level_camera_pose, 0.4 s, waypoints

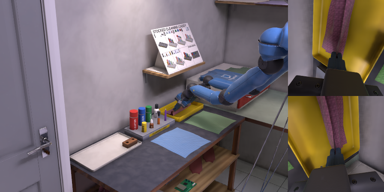R 360 878 2180, -43 83 37, -63 -56 54, 3. L 225 879 2023, -43 83 37, 63 56 -53, 3. Base. Camera 938, 0 36 93, 100 0 0
R590719795457583537437444554003 L556720756457583537563556447003 B500500500

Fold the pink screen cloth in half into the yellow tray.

R593725792461586533435449556000 L559726753462586533566551444005
